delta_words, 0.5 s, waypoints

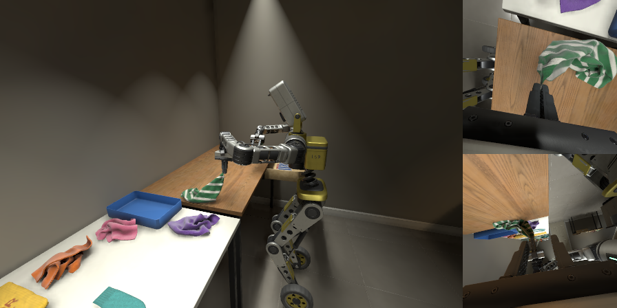R 171 394 1435, -29 50 -81, 94 0 -34, 39. L -54 437 1074, -6 100 -6, -94 -3 35, 3. Base. Camera 1430, -1 29 96, 100 3 0

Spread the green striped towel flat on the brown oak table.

R right 0 L left 27 up 87 away 7 tipaway 3 cw 2 tipleft 5 close 2 B500500500
